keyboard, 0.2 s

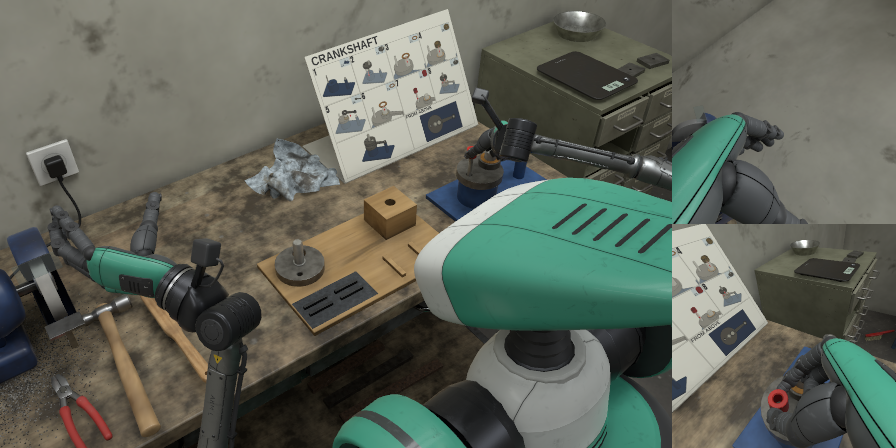R 259 783 1109, -49 76 42, 65 0 76, 7, tips 15 32 124, 15 63 125, 7 45 62, -10 43 56, -22 42 51. L -306 515 626, -36 -17 92, 92 11 38, 96, tips 15 12 123, 21 -106 124, 4 -106 125, -13 -107 122, -28 -104 102. Base. Camera 938, -2 66 75, 100 3 0

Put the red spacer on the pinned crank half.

R> d1 f4 x7
